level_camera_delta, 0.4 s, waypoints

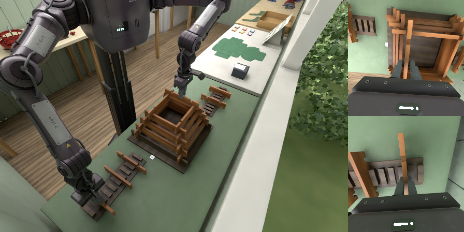R -289 793 254, 0 100 0, -54 0 -84, 9. L 74 598 715, 0 100 0, -54 0 -84, 22. Base. Camera 850, 4 73 68, 100 -5 0

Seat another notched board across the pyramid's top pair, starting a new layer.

R525425531500500500491 L556492549500500500500 B500500500
